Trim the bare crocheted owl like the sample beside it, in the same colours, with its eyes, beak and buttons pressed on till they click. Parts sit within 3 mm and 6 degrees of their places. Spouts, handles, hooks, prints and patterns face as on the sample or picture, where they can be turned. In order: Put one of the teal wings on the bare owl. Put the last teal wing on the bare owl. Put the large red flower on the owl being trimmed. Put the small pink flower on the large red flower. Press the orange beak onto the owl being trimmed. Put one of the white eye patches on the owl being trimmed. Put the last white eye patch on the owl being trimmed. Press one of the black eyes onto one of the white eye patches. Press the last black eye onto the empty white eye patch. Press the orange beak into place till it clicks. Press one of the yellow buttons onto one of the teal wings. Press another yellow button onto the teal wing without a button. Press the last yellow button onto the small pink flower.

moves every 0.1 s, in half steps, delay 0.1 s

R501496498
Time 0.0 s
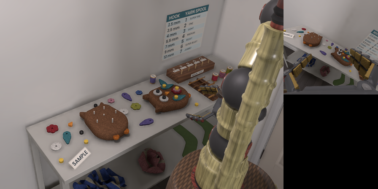C536 R571708522433539564548457576132e600581455

B503496500
B511486500
B521472500
R500502508 B528462500
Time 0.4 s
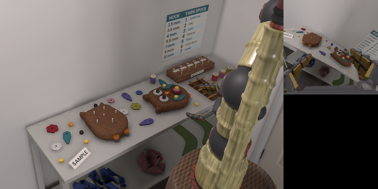C536 R571707527434539564548456576132e600581462

B531457500
B530459500
B524467500
B515481500
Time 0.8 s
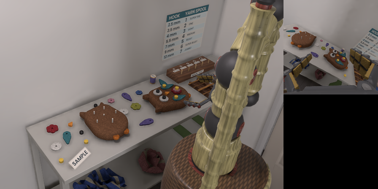C536 R571708550433539563548457577132e600581481

hold
hold
hold
hold
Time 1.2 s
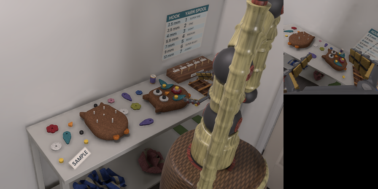C536 R571707549434539564548457576132e600581483

hold
hold
hold
hold
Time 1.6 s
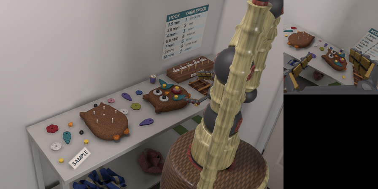C536 R571708551433539564548457577132e600581484

R500498500498498501460
R497500510495496503460
R495504524490492505460
R492506533485490508500
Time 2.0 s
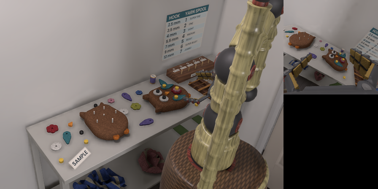C536 R570708553431540560547461579129e601581487

R491510545476486510460
R488512555472484511460
R488514561468484509460
R486514563467486507460
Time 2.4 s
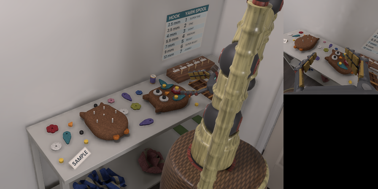C536 R568712564422545544539481590096e604584499

R486514563465486504460
R486514563465488500464
R488514563464488496500
R487514565464490494500
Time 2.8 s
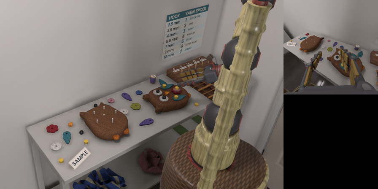C536 R565715578419554523530505595059e603588513

R487514565464492489500
R487514567464496487500
R487514567465498484500
R487516567468498480500
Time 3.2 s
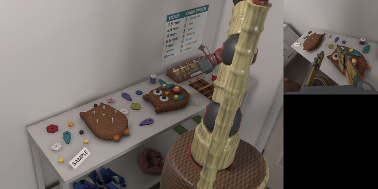C536 R562719592423564504527527592050e599593526

R488516569469500476500
R488516569472502473500
R488516569475506472500
R486516569477508470500
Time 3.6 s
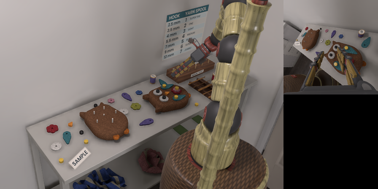C536 R560723607436576489534541585050e593600537

R486516571480510467500
R487516571483510466500
R487518571487514465500
R488520569492516464500
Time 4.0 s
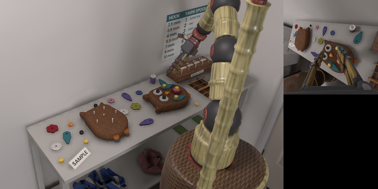C536 R557727622455587482549542576050e585609547

R489522568496518465500
R489526568499520466500
R490532564504520466500
R490536562508522467500
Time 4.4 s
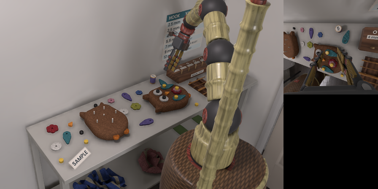C536 R555733637475596484568529568050e577619554

R492542554509522469500
R492546548512522472500
R494546534513520477500
R498542522514518481500
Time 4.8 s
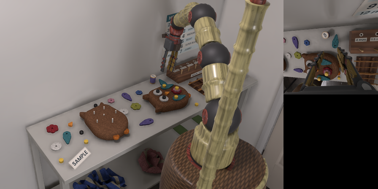C536 R553743647493600493581510558050e569627558

R502536509513514485500
R501526502511510491500
R501514498
R501506496502502499500
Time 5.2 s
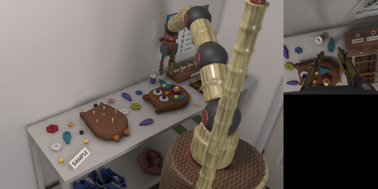C536 R553749649500600500585500552050e567629558

hold
hold
hold
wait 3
R502492494
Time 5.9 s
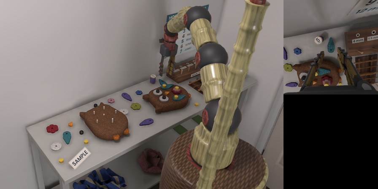C536 R553750649500600500586500552050e567629558

hold
hold
hold
hold
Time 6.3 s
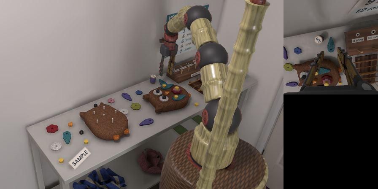C536 R553749649500600500586500552050e567628558

R499500498500502500500
R500506500500504500500
R499516502500506500500
R499524502500506500500
R498530499
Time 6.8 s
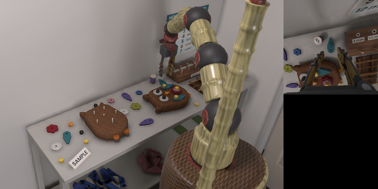C536 R553752650500600500587500549050e566631559

R501530498
R501532496
R501532496
R501532496
